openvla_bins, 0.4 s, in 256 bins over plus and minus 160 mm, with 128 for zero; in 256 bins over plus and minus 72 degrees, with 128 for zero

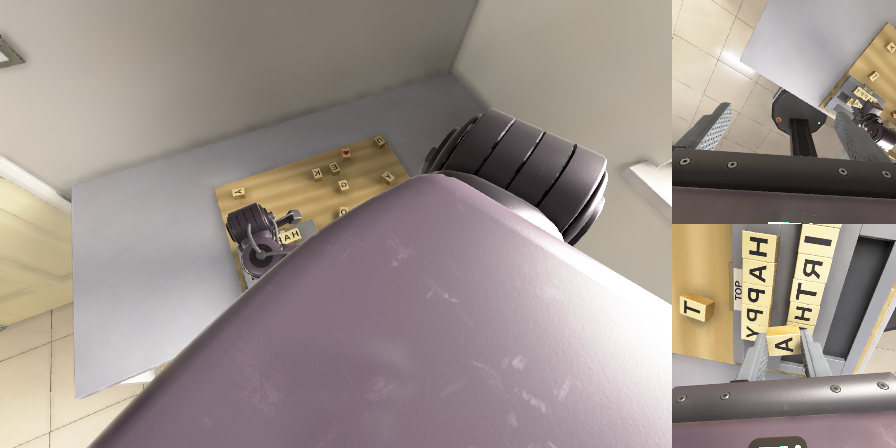R -171 74 723, -6 35 93, 58 77 -25, 33. L -500 4 240, 0 45 90, 64 -69 34, 110. Base. Head -50 64. Camera 759, 0 -44 -90

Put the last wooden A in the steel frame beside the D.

115 147 124 128 136 145 46 128 128 128 128 128 128 255 128 128 128 128 128
